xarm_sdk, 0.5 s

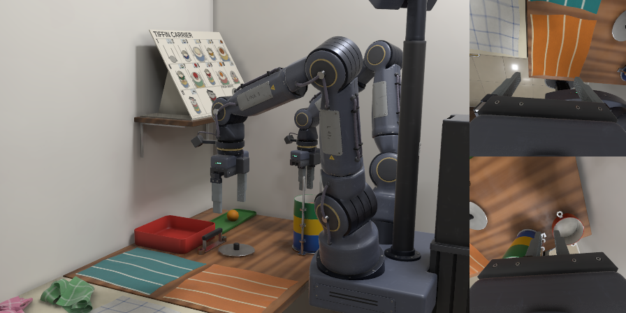R 363 -330 167, -1 0 -100, -34 -94 0, 26. L 339 236 247, 0 0 -100, 0 -100 0, 110. Base. Camera -339 1480 625, 46 -87 -18, -88 -47 1
right.set_servo_cartesian([363.4, -330.3, 167.4, -180.0, 0.5, -19.6])
right.set_gripper_position(199)
left.set_servo_cartesian([339.2, 235.7, 247.1, 179.9, 0.0, 0.0])
left.set_gripper_position(850)
base.move(0.0, 0.0, 0.0)

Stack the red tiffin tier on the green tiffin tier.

right.set_servo_cartesian([342.8, -349.4, 153.9, -179.8, 0.6, 1.5])
left.set_servo_cartesian([339.0, 235.9, 247.1, 179.9, 0.0, 0.0])
base.move(0.0, 0.1, 0.0)
